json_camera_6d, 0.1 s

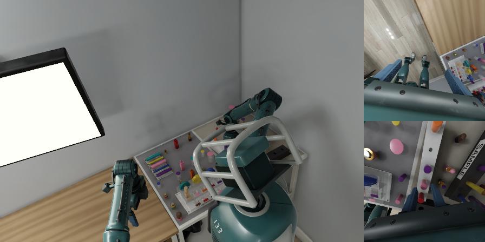R 276 143 1609, 12 78 61, 51 -58 64, 33. L -150 314 1041, 13 78 62, 19 -63 75, 110. Base. Camera 1253, -13 -78 -62
{"right": {"position": [0.276, 0.143, 1.609], "rotation": [-0.851, -0.240, 0.467, 0.512, -0.578, 0.636], "gripper": 0.033}, "left": {"position": [-0.150, 0.314, 1.041], "rotation": [-0.974, -0.018, 0.225, 0.185, -0.631, 0.753], "gripper": 0.110}, "base": [0.000, 0.000, 0.000]}

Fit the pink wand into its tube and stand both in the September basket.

{"right": {"position": [0.276, 0.152, 1.615], "rotation": [-0.851, -0.236, 0.470, 0.511, -0.584, 0.631], "gripper": 0.029}, "left": {"position": [-0.150, 0.314, 1.041], "rotation": [-0.974, -0.018, 0.225, 0.185, -0.631, 0.753], "gripper": 0.110}, "base": [0.000, 0.000, 0.000]}
